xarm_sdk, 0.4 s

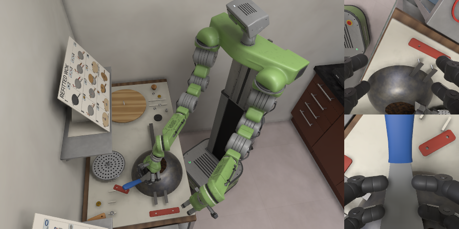R 675 50 129, 50 4 -87, 8 -100 0, 23, tips 18 -21 130, 18 18 129, -18 26 130, -18 -27 130. L 580 321 232, -1 -25 -97, 100 -3 0, 78, tips 18 47 147, 18 -47 147, -18 -47 147, -18 46 147. Base. Camera 912 538 1327, -40 -48 -78, -79 61 2
right.set_servo_cartesian([675.2, 49.9, 129.3, 179.9, -30.0, 4.8])
right.set_gripper_position(153)
right.move_thumb(18.4, -20.6, 129.8)
right.move_index(18.4, 18.1, 129.4)
right.move_middle(-18.4, 25.5, 129.8)
right.move_ring(-18.4, -27.0, 130.1)
left.set_servo_cartesian([580.4, 320.8, 232.0, -179.9, 14.2, 88.5])
left.set_gripper_position(528)
left.move_thumb(18.4, 47.2, 147.0)
left.move_index(18.4, -47.0, 146.8)
left.move_middle(-18.4, -47.0, 146.8)
left.move_ring(-18.4, 46.2, 147.1)
base.move(0.0, 0.0, 0.0)

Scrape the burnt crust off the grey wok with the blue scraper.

right.set_servo_cartesian([675.3, 49.3, 129.5, 180.1, -30.2, 4.7])
right.set_gripper_position(139)
right.move_thumb(18.4, -20.1, 129.9)
right.move_index(18.4, 16.3, 128.4)
right.move_middle(-18.4, 22.4, 129.4)
right.move_ring(-18.4, -21.9, 128.8)
left.set_servo_cartesian([580.5, 320.5, 231.8, -179.8, 14.2, 88.6])
left.set_gripper_position(531)
left.move_thumb(18.4, 47.5, 147.0)
left.move_index(18.4, -47.4, 146.8)
left.move_middle(-18.4, -47.4, 146.8)
left.move_ring(-18.4, 46.6, 147.0)
